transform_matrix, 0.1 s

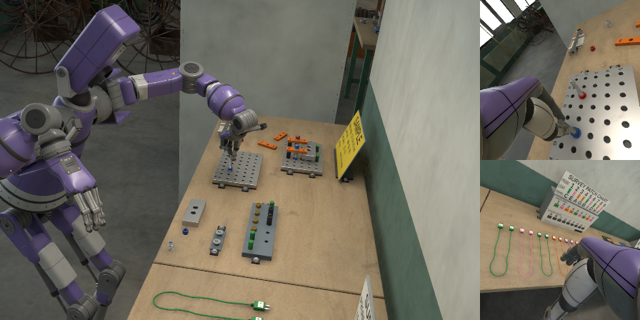R 375 -406 318, 0 0 -100, 92 -38 0, 96, tips 15 -12 123, 21 106 124, 4 106 125, -13 107 122. L 465 393 88, 0 0 -100, 74 -68 0, 0, tips 15 -36 125, 16 -58 126, 6 -44 74, -10 -40 66. Base. Camera 939 -1139 954, -24 84 -48, 95 31 7
right matrix: 0.382 0.924 0.002 0.375 0.924 -0.382 0.004 -0.406 0.004 0.000 -1.000 0.318; gripper: 0.096; thumb: 0.015 -0.012 0.123; index: 0.021 0.106 0.124; middle: 0.004 0.106 0.125; ring: -0.013 0.107 0.122
left matrix: 0.676 0.737 0.001 0.465 0.737 -0.676 -0.002 0.393 -0.001 0.003 -1.000 0.088; gripper: 0.000; thumb: 0.015 -0.036 0.125; index: 0.016 -0.058 0.126; middle: 0.006 -0.044 0.074; ring: -0.010 -0.040 0.066
base: 0.000 0.000 0.000

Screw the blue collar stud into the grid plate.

right matrix: 0.382 0.924 0.002 0.375 0.924 -0.382 0.004 -0.406 0.004 0.001 -1.000 0.318
left matrix: 0.928 0.374 0.000 0.464 0.374 -0.928 -0.003 0.394 -0.001 0.003 -1.000 0.088; thumb: 0.015 -0.040 0.123; index: 0.017 -0.052 0.124; middle: 0.006 -0.043 0.073
